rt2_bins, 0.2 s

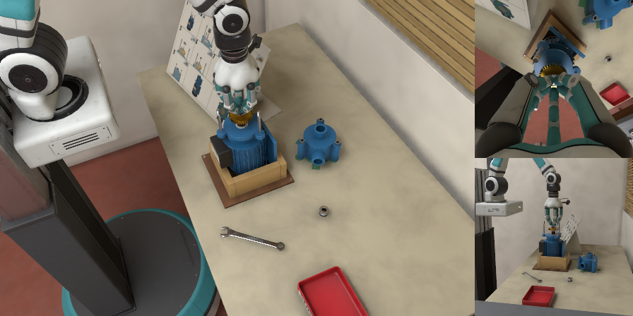R 449 -94 262, 0 0 -100, -27 -96 0, 9, tips 0 -13 147, 12 -4 147, 8 10 147, -7 10 147, -12 -4 147. Base. Camera 230 -786 973, 17 60 -78, 93 -37 -8

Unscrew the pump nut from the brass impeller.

0 128 128 128 128 127 48 241 128 128 128 128 128 128 128 128 128 128 128 128 128 128 128 128 128 128
